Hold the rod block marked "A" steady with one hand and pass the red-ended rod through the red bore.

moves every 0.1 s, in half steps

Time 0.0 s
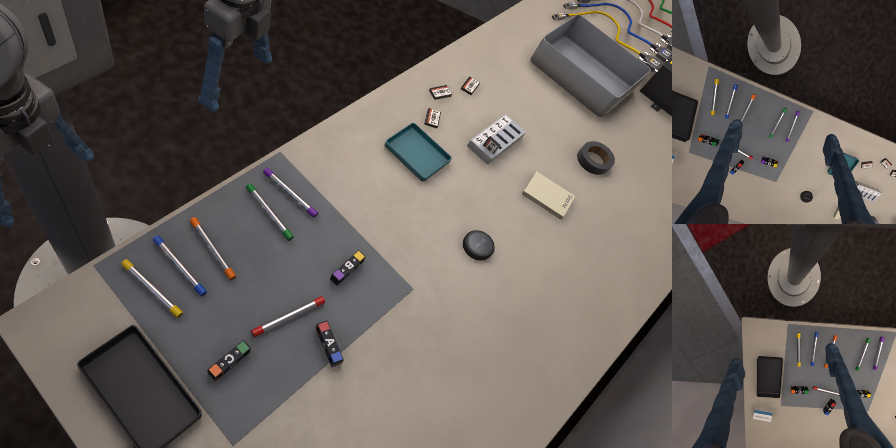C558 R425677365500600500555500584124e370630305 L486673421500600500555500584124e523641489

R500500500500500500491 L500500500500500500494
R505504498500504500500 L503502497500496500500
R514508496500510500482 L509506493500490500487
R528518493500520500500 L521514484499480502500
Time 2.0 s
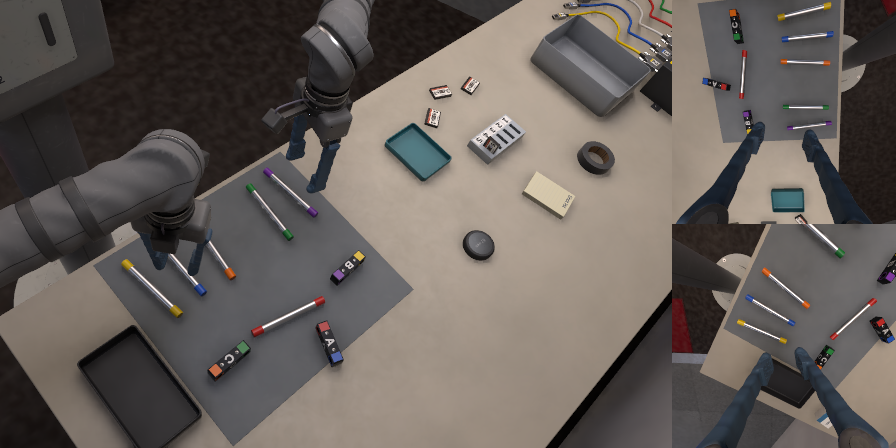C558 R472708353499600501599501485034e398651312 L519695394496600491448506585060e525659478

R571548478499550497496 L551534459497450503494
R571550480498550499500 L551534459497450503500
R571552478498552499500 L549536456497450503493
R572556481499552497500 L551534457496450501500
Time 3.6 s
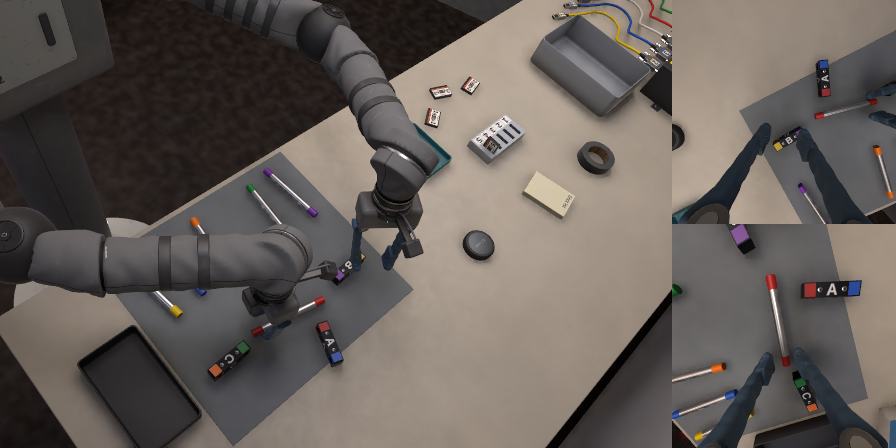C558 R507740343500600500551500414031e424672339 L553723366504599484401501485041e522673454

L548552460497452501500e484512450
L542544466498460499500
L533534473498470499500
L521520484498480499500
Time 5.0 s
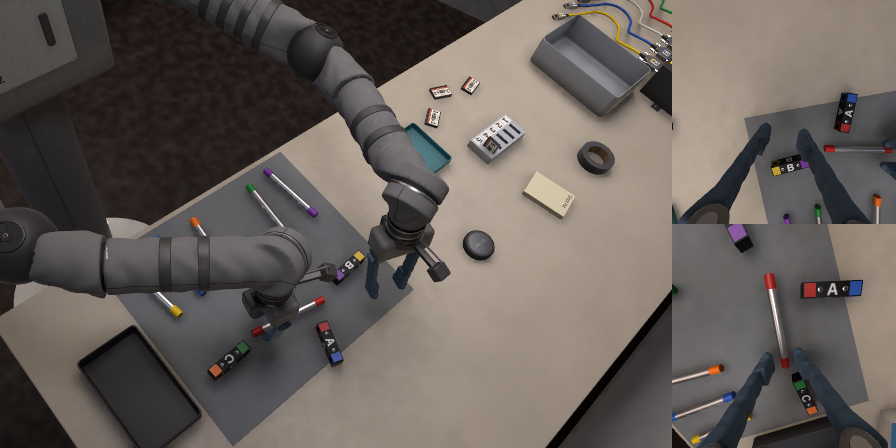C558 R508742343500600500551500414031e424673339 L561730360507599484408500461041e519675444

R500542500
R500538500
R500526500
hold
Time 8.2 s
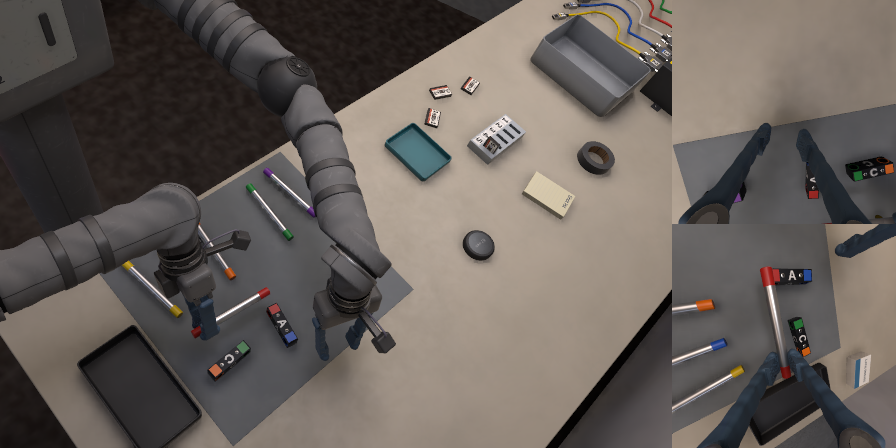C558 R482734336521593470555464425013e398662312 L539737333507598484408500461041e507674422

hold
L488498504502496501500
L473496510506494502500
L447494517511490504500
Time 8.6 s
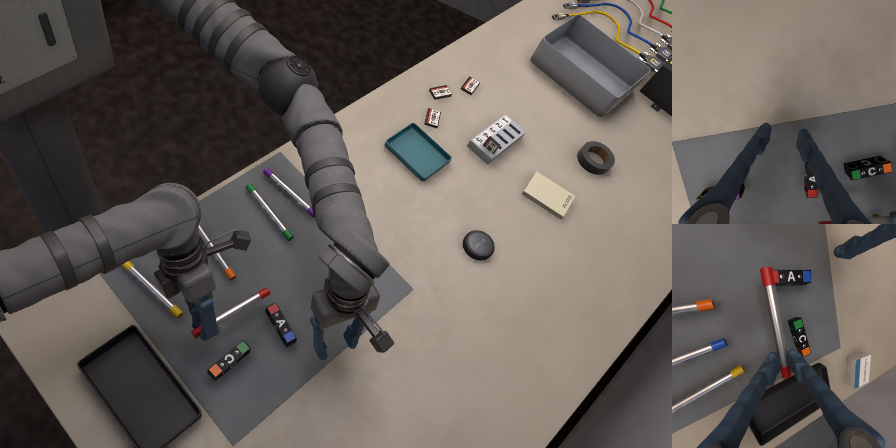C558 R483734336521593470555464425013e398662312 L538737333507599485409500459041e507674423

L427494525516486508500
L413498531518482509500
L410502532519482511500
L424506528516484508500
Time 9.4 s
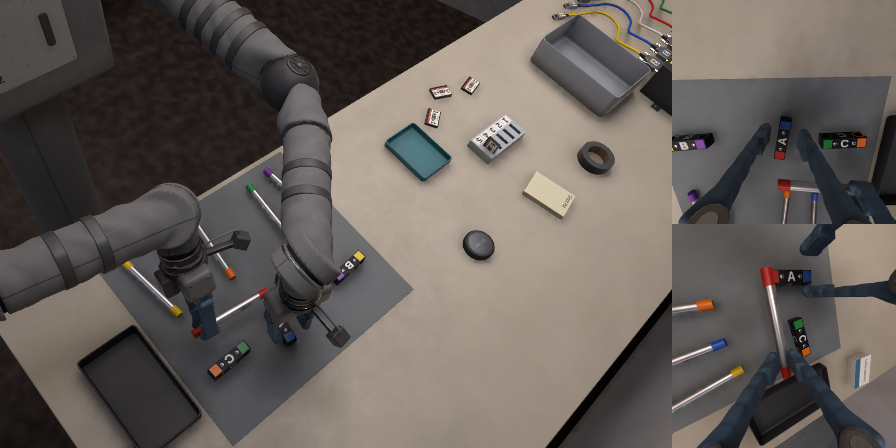C558 R482734336521593470555464425013e398662312 L517737340501600500416500446041e508674423

L497500501
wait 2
L500500500
hold
L500504500
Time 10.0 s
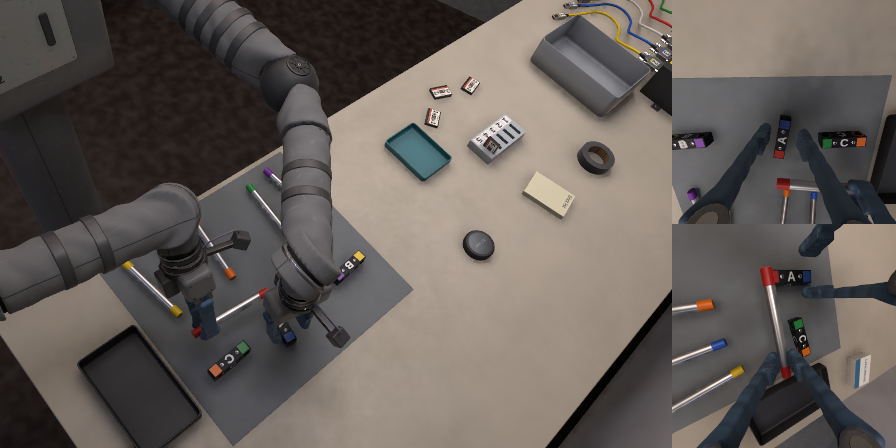C558 R482734336521593470555464425013e398662312 L517737340500600500416500446041e508674423

L500512500
L498526499500502500500
L499538497
L499544497
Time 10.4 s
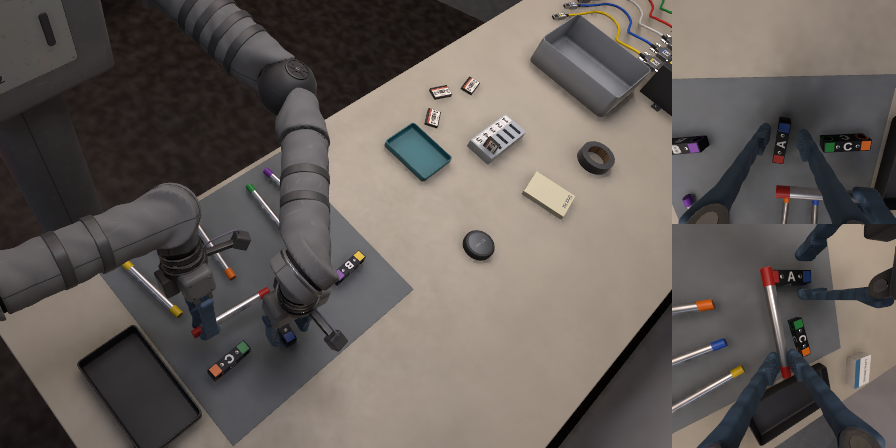C558 R482734336521593470555464425013e398662312 L517741340500600500415500447041e507675423

L498544499
L500536500
L500524500
L500514500
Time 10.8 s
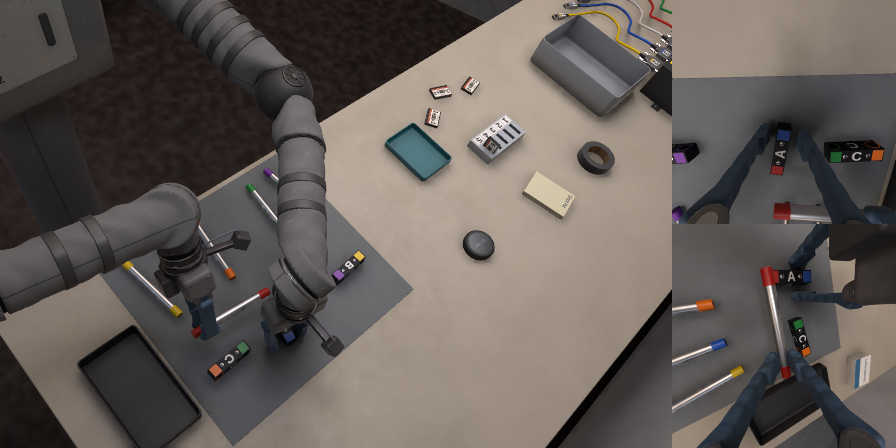C558 R482734336521593470555464425013e398662312 L517747340500600500415500447041e506679422

hold
hold
hold
L500500500500500500460
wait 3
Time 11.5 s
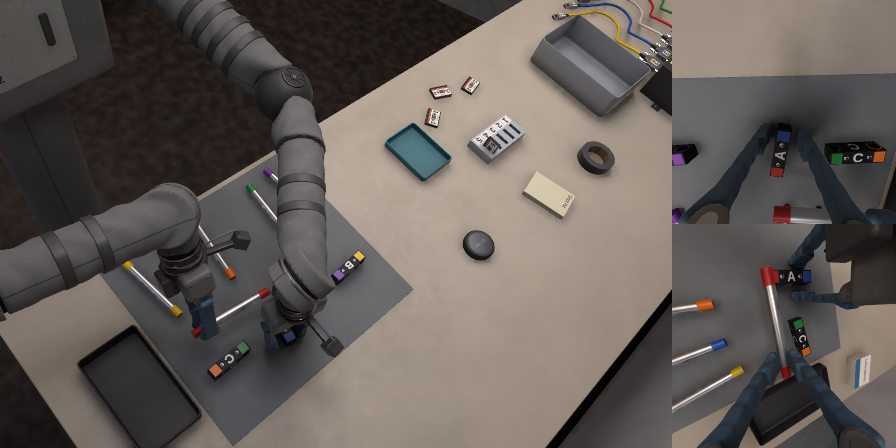C558 R482734336521593470555464425013e398662312 L517747340500600500415500447036e506679422

hold
hold
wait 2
R494502494498502499500 L500494500
R488504485497502497500 L500486500
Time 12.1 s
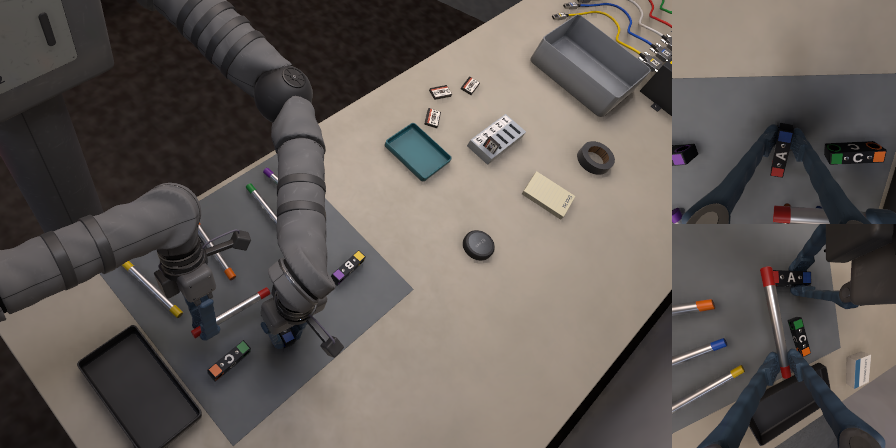C558 R482734336521593470555463425013e398662312 L517747340500600500415500447019e506679422

R478508473493504495500e477492486 L499470502501500503500
R474510465491504495500e476482485 L499456504505498504500
R479508469491506495500e481482489 L499452508511496506500
R488506479493504495500 L499454510513494507500
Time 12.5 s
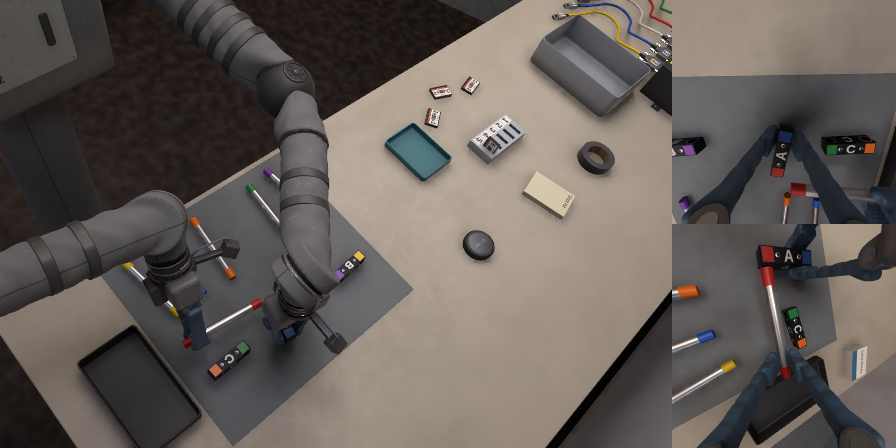C558 R479735331523591466552459425013e394660310 L517742340499600502416500446019e506675422

R499504491 L499468510513494507500
R506502500 L497482508509496505500
R509500505 L498492506
R509500505
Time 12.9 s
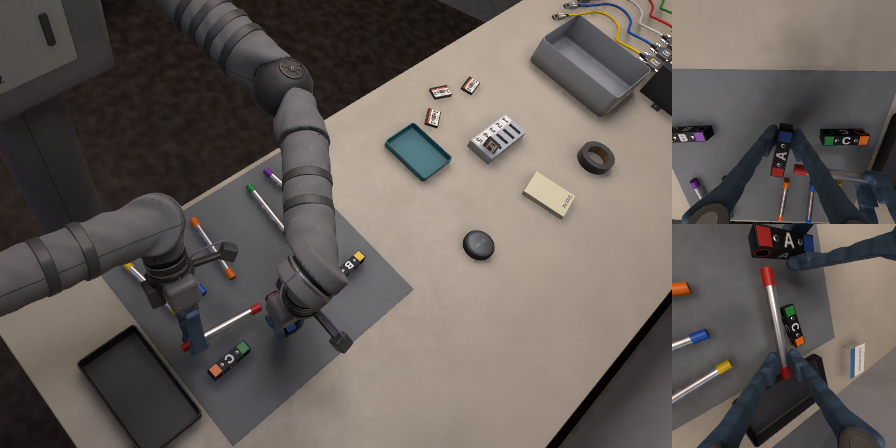C558 R479736330524590464551457426013e395660310 L516738342495600508417500444019e505672419

R505500504
hold
L500500500
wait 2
R501500503500502500500
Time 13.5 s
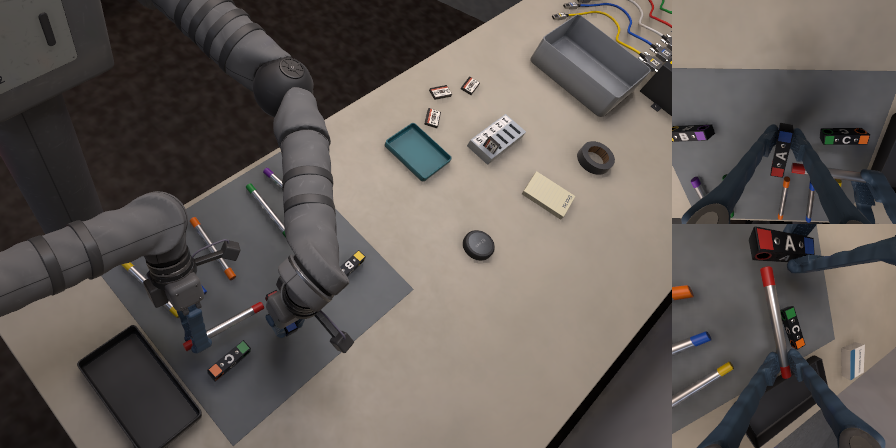C558 R480736331524590464551457426013e395660310 L517737342495600508417500444019e505671419

R500500506500504500500
R502500511501506498500
R504500512501506498500e513492507
R506500513e516486510
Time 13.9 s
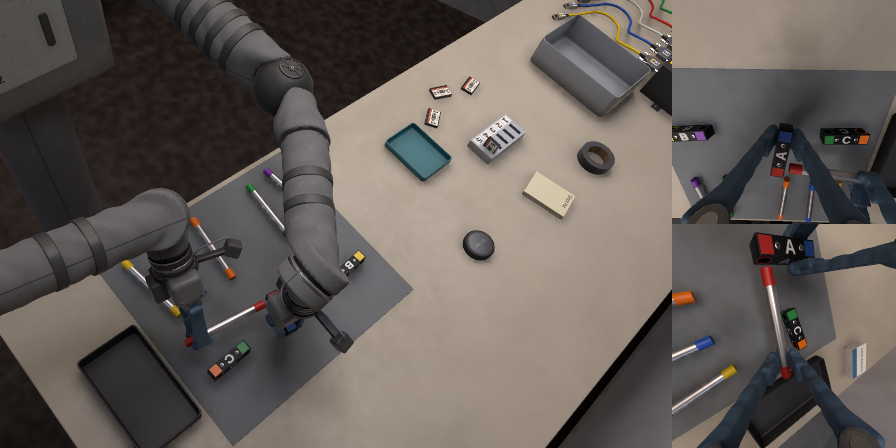C558 R480736332523590463548457424013e396660311 L516737342495600508417500444019e505672419

R509500510e518480510
R511500510
R512500508
R512498508
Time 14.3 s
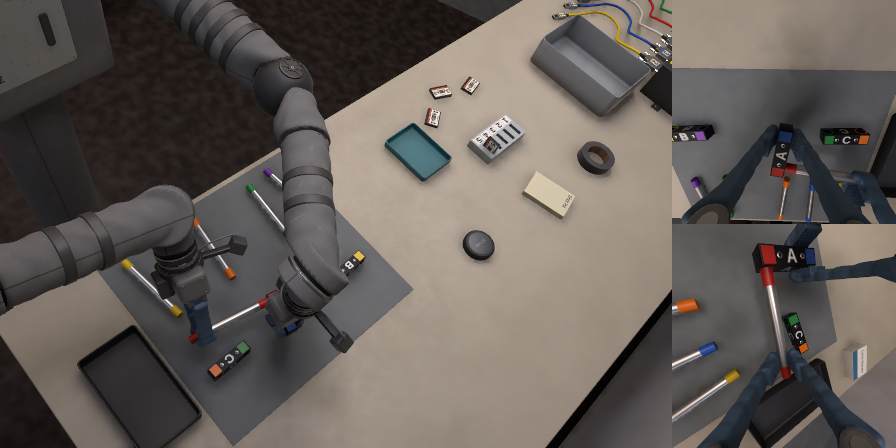C558 R482736334523590463548457424013e399658313 L516737342495600508417500444019e505672419

R512500508
R514500509
R514500507
R513500507
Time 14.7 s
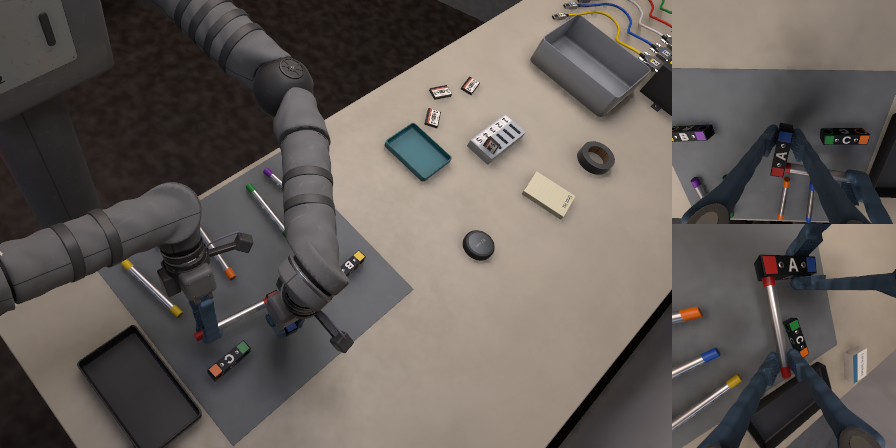C558 R484736335523590464548457424013e401658314 L517737342495600508417500444019e505671419

R513498507
R512498508
R514498509
R513500507
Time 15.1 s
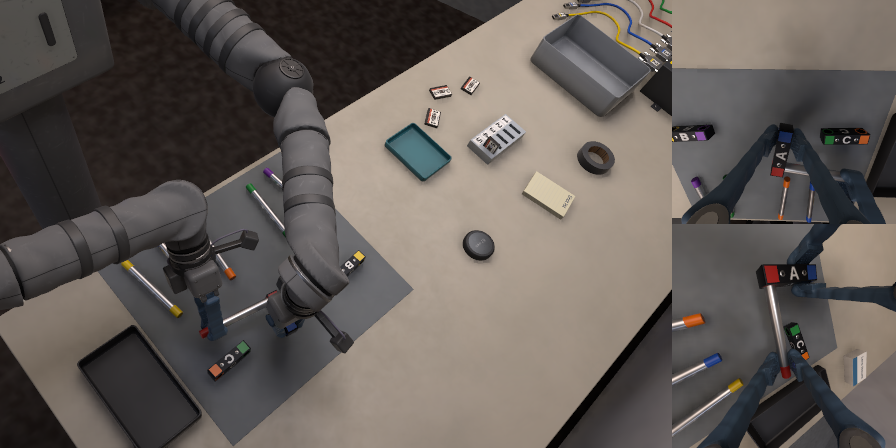C558 R486736337523590463548457424013e403658315 L517737342495600508417500444019e505671419

R507500505
hold
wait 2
R504500501
R509500505
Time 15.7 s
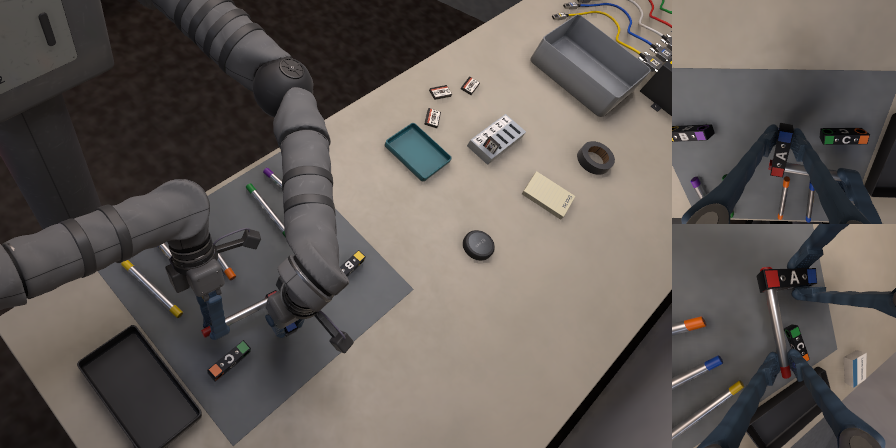C558 R487736337523590463548457424013e404658316 L516737342495600508417500444019e505671419

R518500510
R524500515
R529498519
R531498520
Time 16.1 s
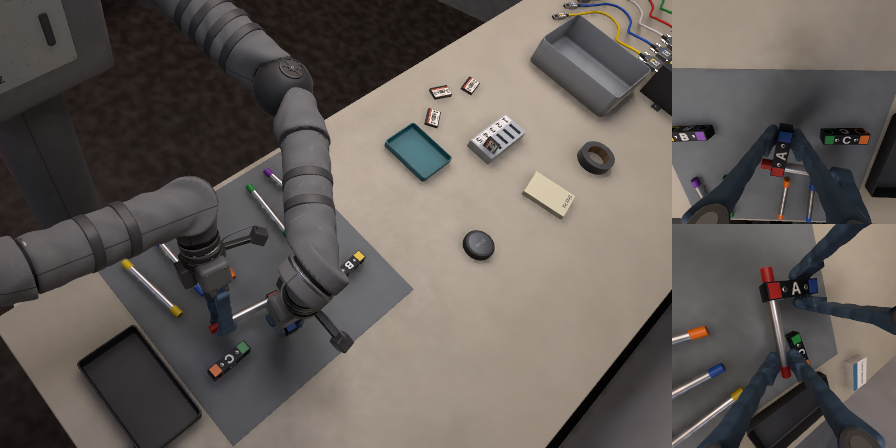C558 R490736339523590464548457424013e407658318 L517737342495600508417500444019e505671419

R533498520
R533500520
R535500521
R533500520
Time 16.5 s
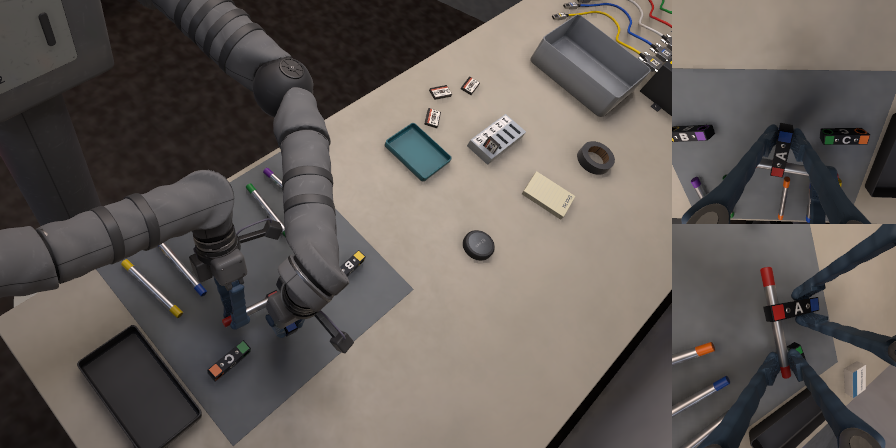C558 R495736343523590464548457424013e412658323 L516737342495600508417500444019e505671419

R528500516
R521500514
R514500507
R507500505
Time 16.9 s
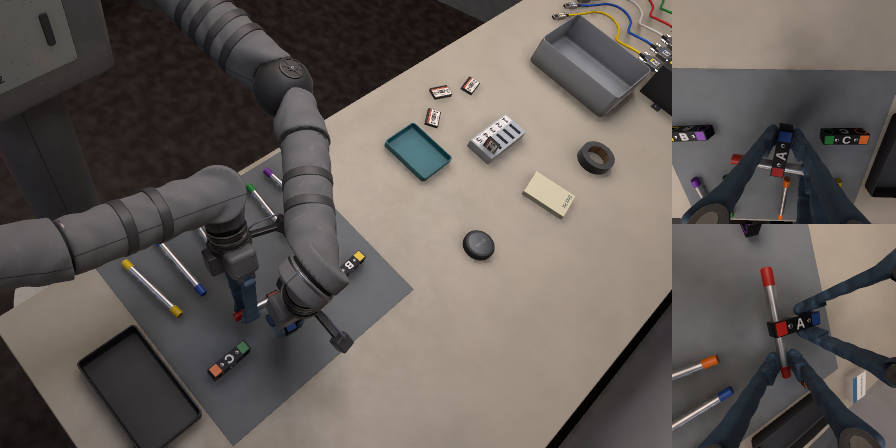C558 R499736345523590463548457424013e415659326 L517737342495600508417500444019e505671419

hold
hold
R500500500500500500520
hold
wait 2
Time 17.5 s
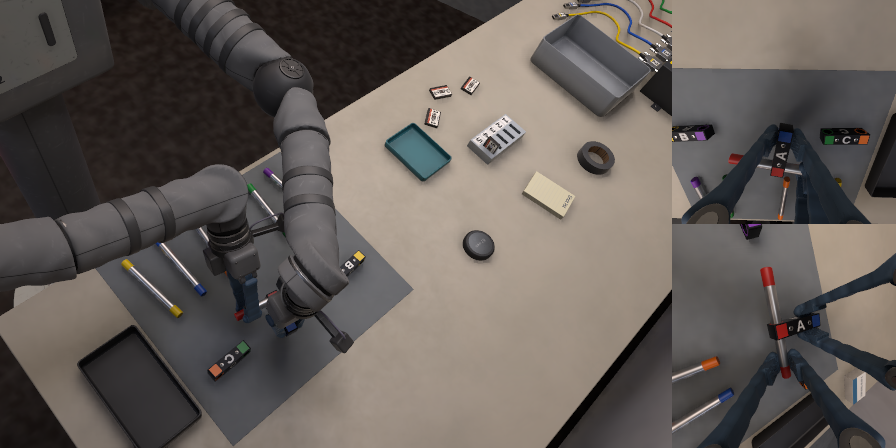C558 R500736345523590463548457424013e415659326 L516737342495600508417500444019e505672419

hold
hold
hold
R497492503
R494482506 L500500500
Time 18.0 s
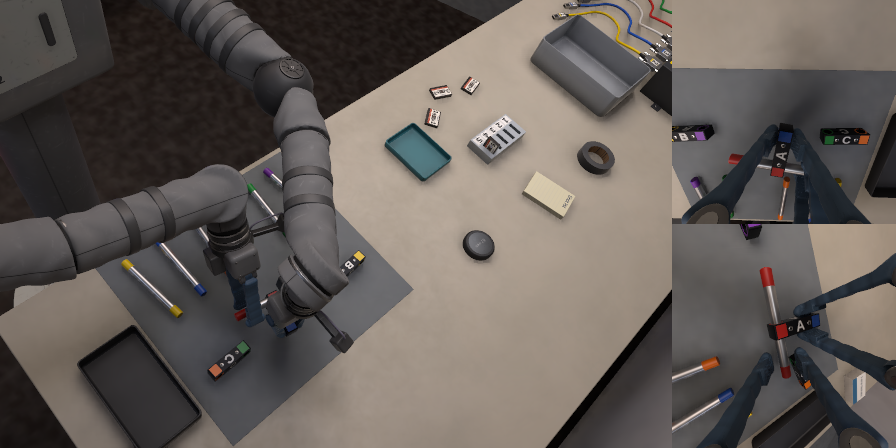C558 R500736345523590464548457424034e415659326 L516738342495600508417500444019e505672419

R487464508 L501504498498500499500
R477452505 L501510496497500497500
R463444491 L503526492491500495500
R447446471 L503540491490500492500
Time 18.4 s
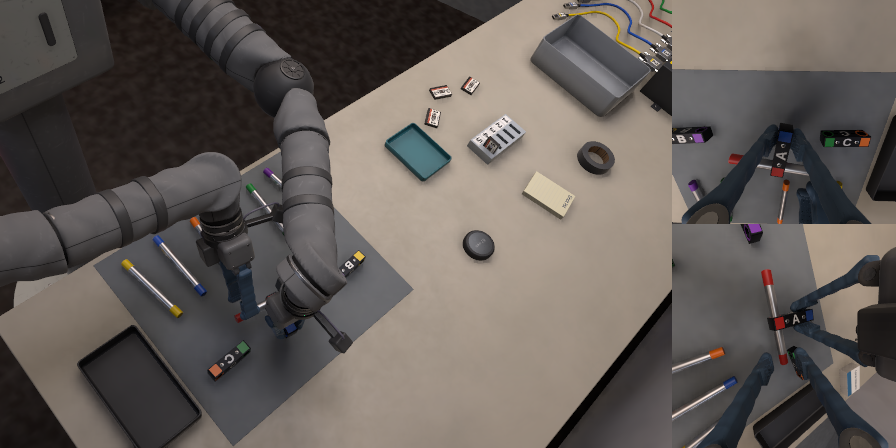C558 R496729346524590463548456424034e413654324 L517739341496600506417500444019e506673420

R433448451 L505548493490500492500
R423452437 L502546494e498538512
R420456432 L501532498
R424458433e414476449 L501520498498502499500
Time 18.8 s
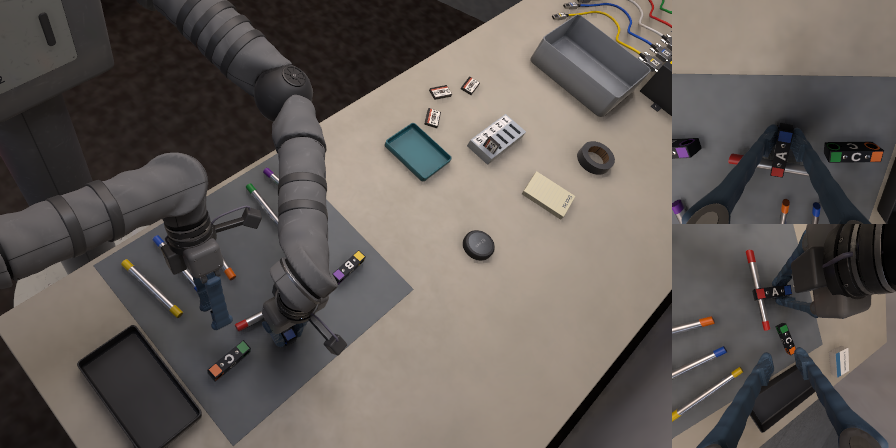C558 R485720337524590463548456424034e401647315 L517747340500600501417501444019e506679422

R438468446
R455476461
R474486478 L500500500500500500500
R487494489
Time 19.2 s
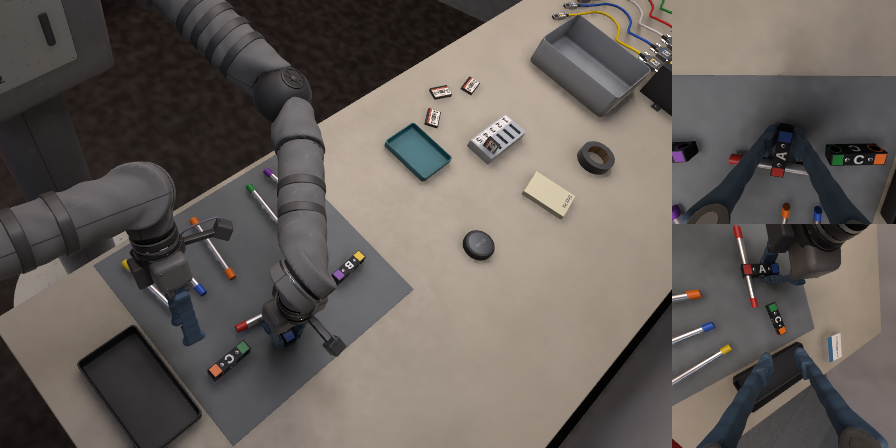C558 R476716329524590464548457424034e391645309 L517748340500600501417501445019e506680422

hold
hold
hold
hold
L500502500500500500522
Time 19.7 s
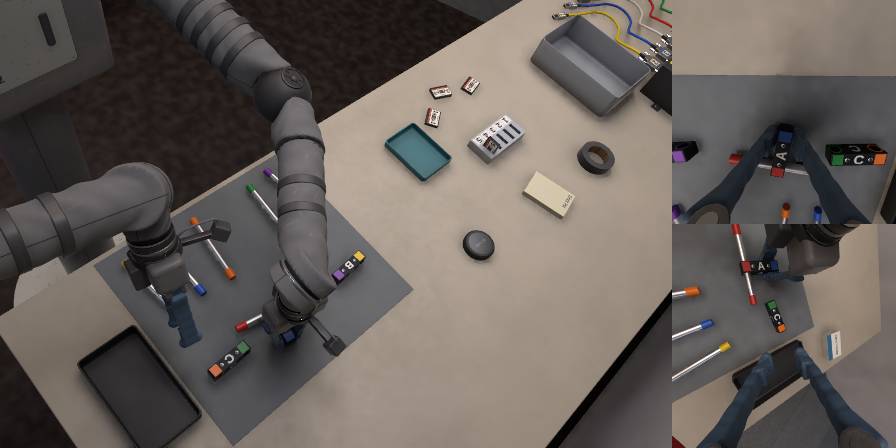C558 R476716329523590464548457424034e390645309 L517748340500600501417501445019e506680422

hold
hold
hold
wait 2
L500496500
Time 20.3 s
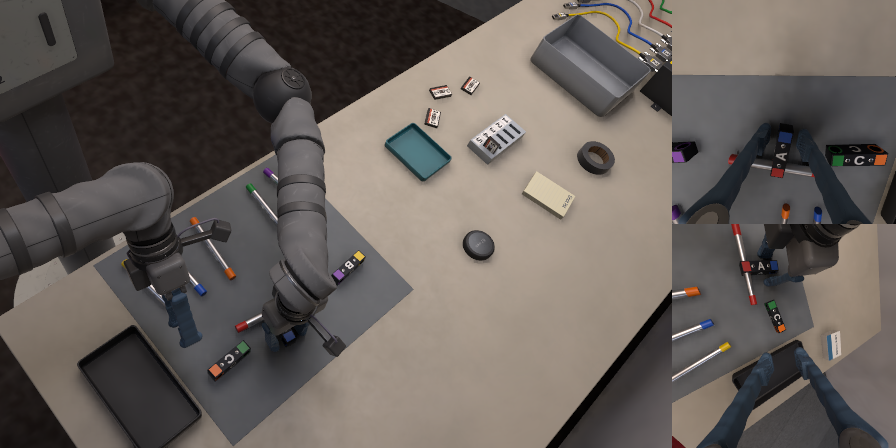C558 R476716329523590463548457424034e390645309 L517748340500600501417501445041e505680422

L500488500
L500472500
L500452500
L500434500
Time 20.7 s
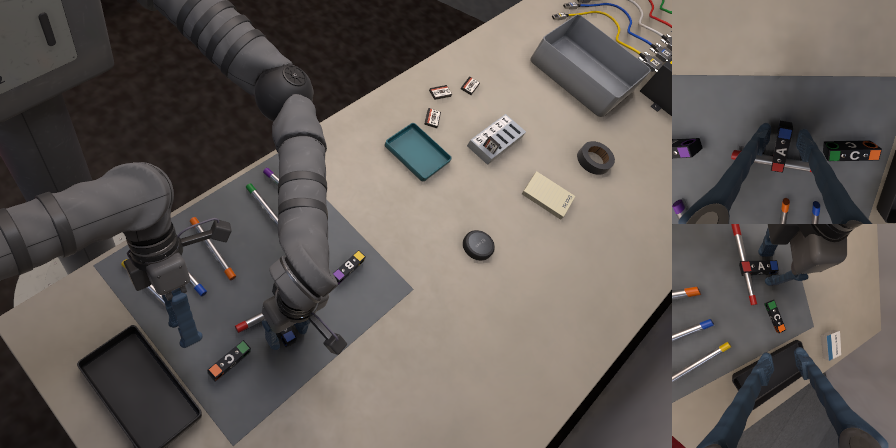C558 R476716329523590464548457424034e390645309 L517744340500600501417501445041e506678422

L500422500
L500422500
L500436500
L500458500
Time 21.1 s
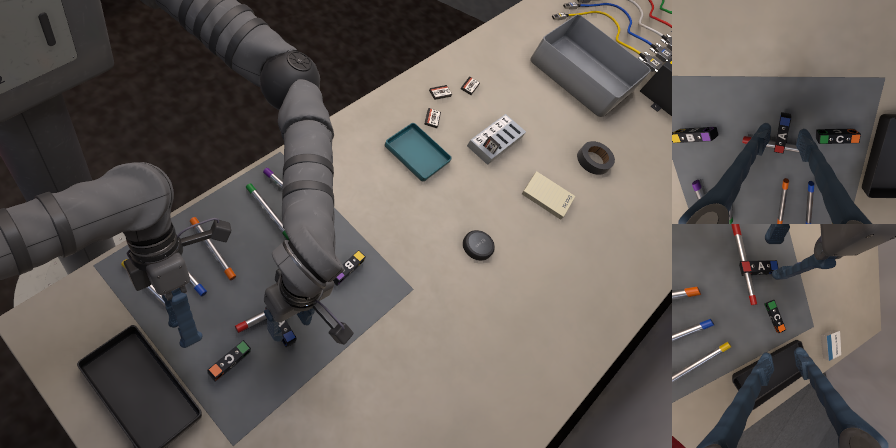C558 R476716329523590464548457424034e390645309 L517732340500600501417501445041e508670422

L500478500
hold
hold
hold
